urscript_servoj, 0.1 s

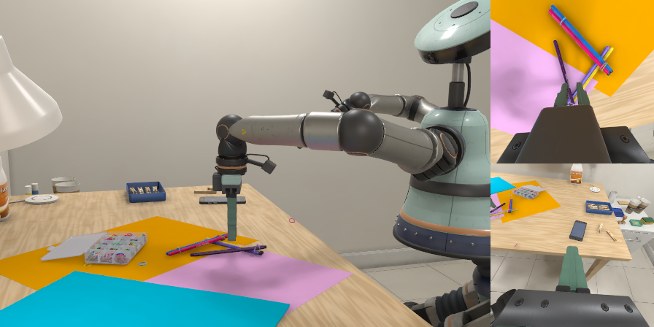R joints 105 50 -90 121 -107 45 38, 489 -46 172, 59 60 -54, 71 -70 -1, 0. L joints -32 108 29 88 106 -86 35, 403 494 46, 0 -1 -100, 47 -88 1, 17. Torso joints 127. Camera -229 1531 417, 49 -85 -17, -87 -50 0
servoj([1.8269, 0.8759, -1.5634, 2.1139, -1.8679, 0.7887, 0.6682]) # right
rq_move(255) # right
servoj([-0.5589, 1.8856, 0.4984, 1.5351, 1.8457, -1.4971, 0.6030]) # left
rq_move(202) # left
set_torso([0.127])

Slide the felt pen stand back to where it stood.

rq_move(253) # right
servoj([-0.5299, 1.8591, 0.4781, 1.5360, 1.8267, -1.5080, 0.7085]) # left
